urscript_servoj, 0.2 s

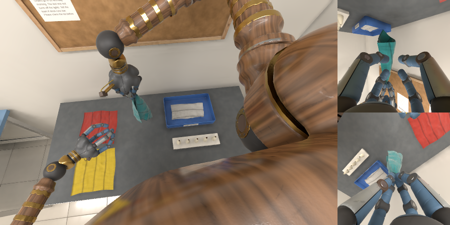R joints 32 99 -106 124 89 -72 108, 515 -46 1259, 0 0 -100, 96 -29 0, 2, tips 0 -7 183, 11 4 180, 2 14 183, -9 2 183. L joints 104 54 -136 113 119 -30 -138, 474 146 1083, 40 -86 -31, 55 50 -67, 40, tips 0 30 179, 30 0 179, 0 -30 179, -30 0 179. Torso joints 638. Base. Head -28 64. Camera 91 -26 1861, 38 -20 -90, -46 -89 0
servoj([0.5511, 1.7282, -1.8524, 2.1634, 1.5472, -1.2514, 1.8887]) # right
rq_move(252) # right
set_thumb([0.000, -0.007, 0.183]) # right
set_index([0.011, 0.004, 0.180]) # right
set_middle([0.002, 0.014, 0.183]) # right
set_ring([-0.009, 0.002, 0.183]) # right
servoj([1.8204, 0.9352, -2.3655, 1.9781, 2.0771, -0.5276, -2.4026]) # left
rq_move(203) # left
set_thumb([0.000, 0.030, 0.179]) # left
set_index([0.030, 0.000, 0.179]) # left
set_middle([0.000, -0.030, 0.179]) # left
set_ring([-0.030, 0.000, 0.179]) # left
set_torso([0.638])
set_base([0.000, 0.000, 0.0000])
set_head([-0.4804, 1.1188])

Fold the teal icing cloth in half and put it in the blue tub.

servoj([0.5529, 1.7263, -1.8520, 2.1596, 1.5485, -1.2531, 2.0313]) # right
rq_move(255) # right
set_thumb([0.000, 0.021, 0.165]) # right
set_index([-0.021, 0.000, 0.157]) # right
set_middle([0.000, -0.025, 0.156]) # right
set_ring([0.030, 0.000, 0.157]) # right
servoj([1.8255, 0.9549, -2.4088, 2.0085, 2.0925, -0.4445, -2.4114]) # left
rq_move(202) # left
set_thumb([0.000, 0.029, 0.179]) # left
set_middle([0.000, -0.030, 0.178]) # left
